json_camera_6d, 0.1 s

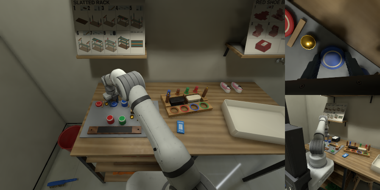R -220 65 954, 0 72 70, 75 -46 48, 51. Base. Head 0 44. Camera 733, 0 -72 -69
{"arm": {"position": [-0.220, 0.065, 0.954], "rotation": [-0.665, -0.518, 0.538, 0.747, -0.465, 0.476], "gripper": 0.051}, "base": [0.000, 0.000, 0.000], "head": [0.000, 0.767]}

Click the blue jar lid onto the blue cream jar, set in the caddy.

{"arm": {"position": [-0.220, 0.060, 0.948], "rotation": [-0.665, -0.518, 0.537, 0.747, -0.465, 0.476], "gripper": 0.040}, "base": [0.000, 0.000, 0.000], "head": [-0.001, 0.768]}
